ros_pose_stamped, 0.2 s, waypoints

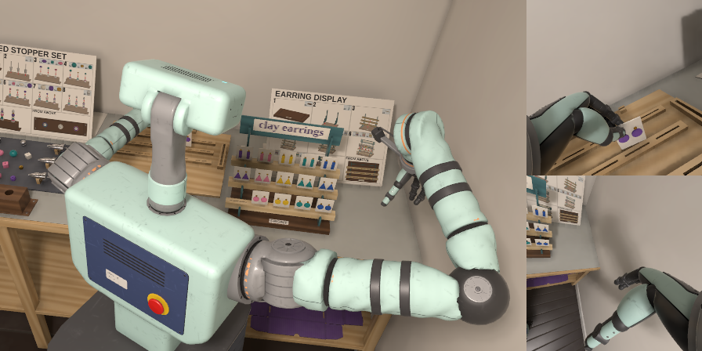R 358 -350 422, -23 13 -96, 84 -48 -26, 81, tips 13 -10 103, 18 89 104, 3 90 105. L 637 424 88, 28 -33 -90, -87 -48 -10, 0, tips 13 -34 104, 18 -43 105, 4 -45 104. Base. Camera -461 -389 1089, 69 30 -65, 49 -87 11
right_pose: {position: {x: 0.3579, y: -0.3502, z: 0.4225}, orientation: {x: -0.857, y: -0.498, z: 0.066, w: 0.116}}
right_gripper: {position: 0.0806}
right_thumb: {thumb_x: 0.0126, thumb_y: -0.0104, thumb_z: 0.1033}
right_index: {index_x: 0.0178, index_y: 0.0890, index_z: 0.1043}
right_middle: {middle_x: 0.0034, middle_y: 0.0896, middle_z: 0.1053}
left_pose: {position: {x: 0.6367, y: 0.4243, z: 0.0880}, orientation: {x: 0.833, y: -0.507, z: 0.210, w: 0.070}}
left_gripper: {position: 0.0000}
left_thumb: {thumb_x: 0.0126, thumb_y: -0.0337, thumb_z: 0.1039}
left_index: {index_x: 0.0176, index_y: -0.0433, index_z: 0.1051}
left_middle: {middle_x: 0.0037, middle_y: -0.0453, middle_z: 0.1043}
base: {forward: 0.0000, left: 0.0000, turn_left: 0.000}

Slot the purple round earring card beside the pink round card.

right_pose: {position: {x: 0.3579, y: -0.3501, z: 0.4225}, orientation: {x: -0.857, y: -0.498, z: 0.066, w: 0.116}}
left_pose: {position: {x: 0.6369, y: 0.4246, z: 0.1079}, orientation: {x: 0.833, y: -0.507, z: 0.210, w: 0.071}}
left_thumb: {thumb_x: 0.0137, thumb_y: -0.0437, thumb_z: 0.1004}
left_index: {index_x: 0.0170, index_y: -0.0375, index_z: 0.1027}
left_middle: {middle_x: 0.0037, middle_y: -0.0432, middle_z: 0.1031}
base: {forward: 0.0000, left: 0.0001, turn_left: 0.000}
